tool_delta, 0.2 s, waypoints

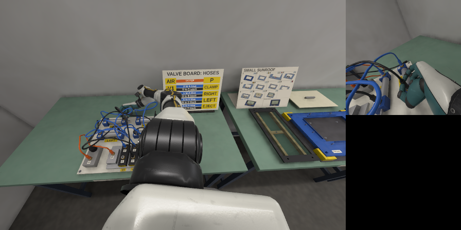R -339 608 501, -40 47 -79, -89 -1 45, 2, tips 19 35 106, 19 58 108, 6 46 62, -10 43 56, -22 42 51. Base. Head -85 49. Camera 680, 0 76 65, 100 0 0

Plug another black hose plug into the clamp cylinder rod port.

R491496504500499501498t501520489i505479482m500500499r500501499l500500500 B500500500
